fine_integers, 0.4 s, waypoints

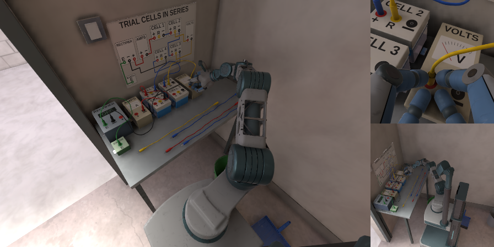R 657 -381 93, 71 28 -64, -9 -87 -48, 18, tips 0 -20 158, 20 0 158, 0 18 157, -16 0 156. Base. Head -34 50. Camera 4 120 696, 53 -36 -77, -56 -83 0
65724,-38051,9341,-24882,3843,-10153,1826,0,-1973,15797,1978,0,15770,0,1753,15725,-1576,0,15626,0,0,0,-5921,8726

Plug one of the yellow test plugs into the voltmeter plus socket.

65384,-38113,9945,-24925,3781,-10107,2338,0,-2170,15728,2135,0,15733,0,2102,15743,-2409,0,15793,5,0,2,-5917,8726
